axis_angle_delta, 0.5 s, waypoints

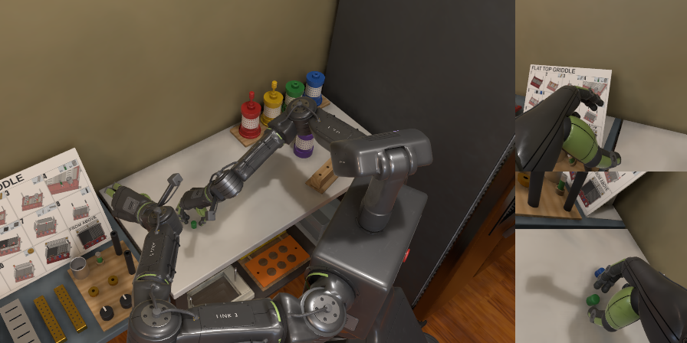R 521 -43 872, 0 1 -100, 98 22 0, 31, tips 15 24 124, 24 68 126, 6 70 125, -10 40 66, -22 39 59. L 606 94 1085, 39 -52 -76, -92 -25 -30, 80, tips 15 1 124, 23 -95 125, 6 -94 125, -10 -40 66, -22 -39 60. Base. Camera -28 694 2148, 28 -60 -75, -88 -48 5

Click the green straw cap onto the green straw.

right position: 0.0 0.0 -1.5; gripper: 1.4; thumb: 0.0 0.7 0.0; index: 0.0 -1.2 0.0; middle: 0.0 -0.9 0.1; ring: 0.0 0.0 0.0; little: 0.0 0.0 0.0
left position: 0.0 0.0 0.0; rotation: 0.99 0.13 0.00 0.1; gripper: 8.1; thumb: 0.0 0.0 0.0; index: 0.0 -0.1 0.0; middle: 0.0 -0.1 0.0; ring: 0.0 0.0 -0.1; little: 0.1 0.0 0.0
base: 0.0 0.0 0.0
